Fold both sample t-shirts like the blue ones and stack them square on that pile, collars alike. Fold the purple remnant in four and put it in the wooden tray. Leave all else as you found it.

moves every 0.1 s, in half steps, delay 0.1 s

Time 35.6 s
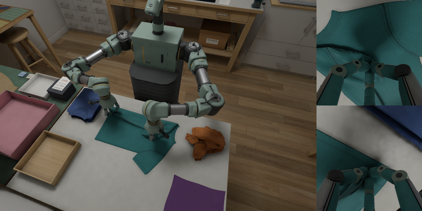C555 R427713387500600500531500595003t500489643i508504642m492505642e373667431 L492707345500600500468500405002t500510643i508497642m493497642e560656360

R502476506 L510446516
R502474506 L512444520
R502474508 L512444524
R502474510 L515446528
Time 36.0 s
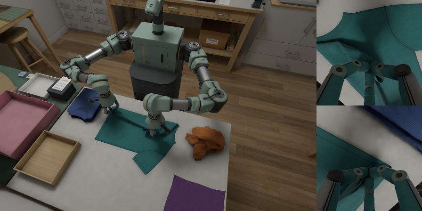C555 R427709388500600500531500595003t500489643i508504642m492505642e373664431 L493698347500600500468500405002t500510643i508497642m493497642e562650360

R502474512 L515448532
R504472514 L517448538
R504472516 L519448544
R506470522 L523448552
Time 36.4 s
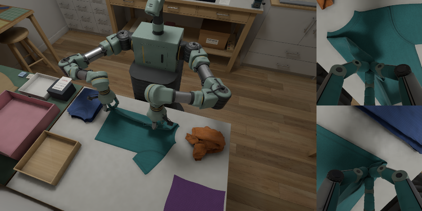C555 R427705390500600500531500595003t500489643i508504642m492505642e372660431 L496689352500600500468500405002t500510643i508497642m493497642e564644361

R509470526 L523450560
R509472530 L525454568
R511476532 L525460570
R511482532 L525470566
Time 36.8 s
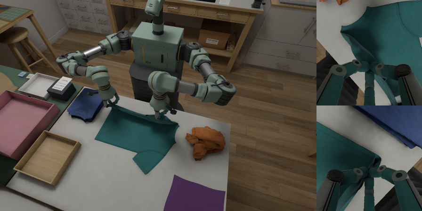C555 R428700394500600500531500595003t500489643i508504642m492505642e371655432 L500680362500600500468500405002t500510643i508497642m493497642e567639362

R511488532 L523480560e508502502
R509496530 L521492552e506510500
R509500528 L519498548e504516498
R509502526 L517504544e502516498
